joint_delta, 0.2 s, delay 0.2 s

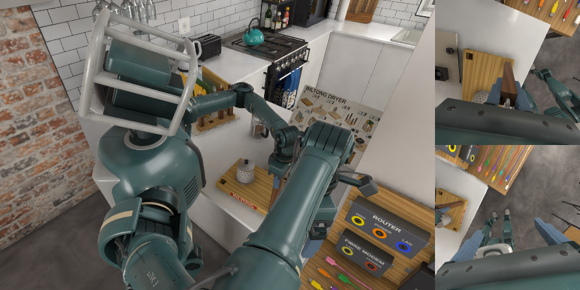R joints 149 46 -118 109 -48 96 -125, 357 -207 439, 0 0 -100, 0 -100 0, 110. L joints 84 36 -85 109 -94 92 -147, 422 117 192, 0 0 -100, -63 -78 0, 24. Torso joints 489. Base. Camera 184 -497 899, 3 76 -65, 100 -4 0

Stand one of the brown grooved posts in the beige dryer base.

R500500500500500500500500 L501500501499501501500522 B500500500
